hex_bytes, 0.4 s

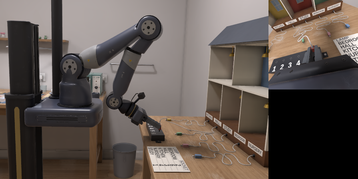R 114 313 1069, 87 50 4, 5 0 -100, 12. Base. Camera 1158, 0 14 99, 100 -3 0

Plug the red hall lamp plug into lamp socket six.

7877FF84E800800800FFF800800800
